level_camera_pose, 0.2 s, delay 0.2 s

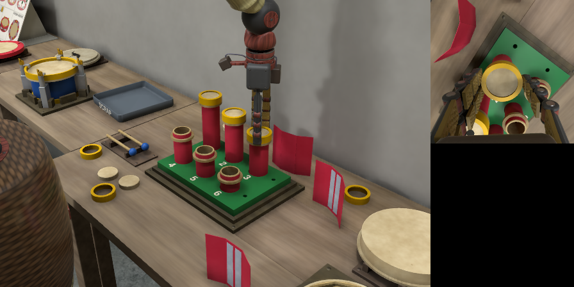R 92 571 1064, 1 100 0, -18 0 -98, 59. Base. Camera 732, -1 50 87, 100 2 0
R523643516501600500482500402059 B500500500

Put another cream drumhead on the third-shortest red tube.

R523643516500600500482500402070
